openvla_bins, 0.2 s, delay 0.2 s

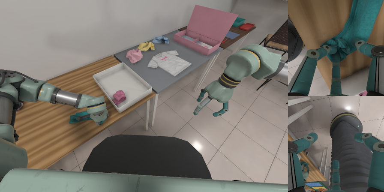R 275 56 497, -15 69 71, 1 72 -69, 89, tips 0 -53 147, 46 26 146, -46 26 147. L -274 143 680, -26 45 86, -78 -62 9, 25, tips 0 46 147, 7 -3 145, -7 -4 145. Base. Head 3 52. Camera 1425, 0 -62 -79

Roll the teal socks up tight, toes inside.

128 128 128 128 128 128 162 128 128 128 128 128 128 128 128 128 128 128 128 128 128 128 61 128 128 128 128 128 128 128 128 128 128 128 128 128 128
